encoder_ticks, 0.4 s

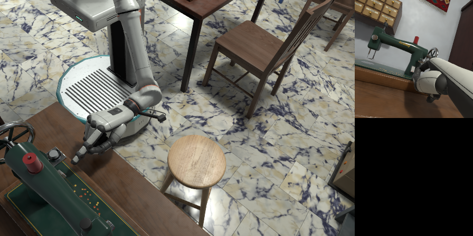R joints -71 72 72 104 -86 7, 545 622 42, 72 18 -68, 70 -25 67, 0, tips 41 115 132, 29 149 177, 8 50 102, -13 47 95, -23 46 131. Torso joints 531. Camera 768 1021 863, -52 -31 -80, -64 76 12
1246,2867,2867,3231,1067,2133,0,41,115,132,29,149,177,8,50,102,-13,47,95,-23,46,131,531

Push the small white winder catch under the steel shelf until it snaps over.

1276,2915,2792,3198,1100,2100,0,41,116,130,30,148,177,8,50,102,-13,47,95,-19,46,127,531
